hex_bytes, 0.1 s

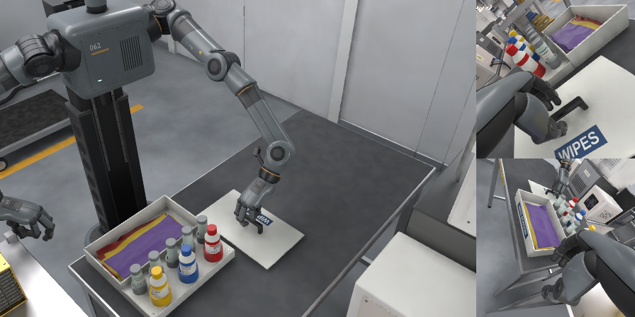R -527 872 775, -1 100 -1, 100 1 5, 45, tips 17 16 123, 26 77 124, 6 78 124, -13 40 67. L 32 989 950, -2 100 0, 70 1 71, 30, tips 17 -26 123, 26 -72 124, 6 -72 124, -13 -40 66. Base. Camera 1039, 0 63 78, 100 0 0

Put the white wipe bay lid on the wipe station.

80080080080080080089780080080080080080080080080080080080080080181F800800800B41800800800800800800800800800800800800800800800
